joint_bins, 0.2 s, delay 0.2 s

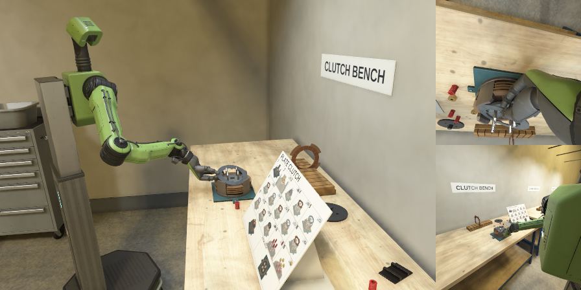R joints -25 56 114 -58 -82, 414 -510 88, 64 -76 -7, 17 24 -96, 0, tips 15 38 125, 24 51 125, 6 51 124, -10 43 56. Torso joints 780. Base. Camera -269 -1573 646, 52 79 -32, 83 -56 -5

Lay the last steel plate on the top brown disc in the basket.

131 122 132 117 116 0 128 128 128 128 128 128 128 128 128 128 128 128 128 128 128 128
